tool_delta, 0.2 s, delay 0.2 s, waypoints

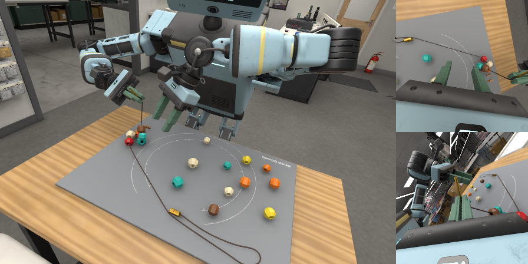R -150 314 623, 75 0 -66, -51 64 -58, 4. L -63 321 509, -41 90 -14, -58 -13 81, 48. Base. Camera 475, 6 56 83, 99 -11 0

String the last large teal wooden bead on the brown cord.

R500500500501500499496 L483415546512460501500 B500500500
